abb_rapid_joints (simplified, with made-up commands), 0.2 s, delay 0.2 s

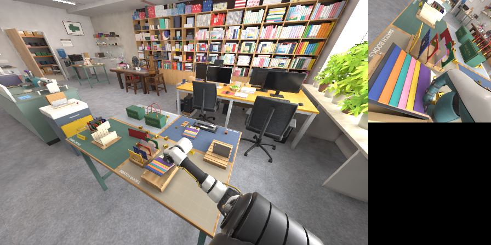R joints 7 31 104 28 -71 9, 481 -373 86, 2 2 -100, 100 -3 2, 1, tips 15 40 122, 22 50 122, 10 63 125, -10 42 56, -22 42 51. Torso joints 428. Base. Head -46 32. Camera 51 -62 713, 59 -61 -53, -72 -70 0
MoveAbsJ [6.9,31.0,103.6,28.1,-70.7,9.3], v10, fine, tool0;
g_MoveTo 1.1;
Set_thumb [14.8,40.5,121.6];
Set_index [22.1,49.8,121.7];
Set_middle [10.0,63.3,125.4];
Set_ring [-10.3,41.8,56.1];
Set_little [-21.8,41.8,50.9];
Set_torso [428.2];
Set_base [0.0,0.0,0.0];
Set_head [-45.7,32.3];

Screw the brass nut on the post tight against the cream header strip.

MoveAbsJ [14.2,12.6,94.7,-16.7,-85.7,51.2], v1000, fine, tool0;
g_MoveTo 0.0;
Set_thumb [15.8,42.5,121.6];
Set_index [22.6,53.4,123.9];
Set_middle [6.2,56.2,123.1];
Set_ring [-10.1,43.7,55.3];
Set_little [-21.2,41.2,51.1];
Set_base [0.3,-0.4,0.0];
Set_head [-45.6,32.3];
